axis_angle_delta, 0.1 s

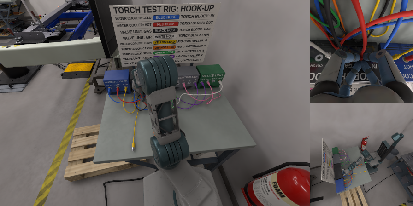R 707 187 87, 68 5 -73, 46 74 48, 7, tips 0 -17 154, 19 0 156, 0 8 151, -9 0 150. Base. Head -6 49. Camera 17 155 687, 66 -7 -75, -10 -100 0

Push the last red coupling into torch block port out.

position: -0.3 -0.1 0.3; rotation: 0.15 -0.98 -0.09 0.7; gripper: 2.0; thumb: 0.0 -0.7 0.2; index: 0.3 0.0 0.1; middle: 0.0 1.4 0.6; ring: -1.4 0.0 0.6
base: 0.0 0.0 0.0
head: -0.1 0.0
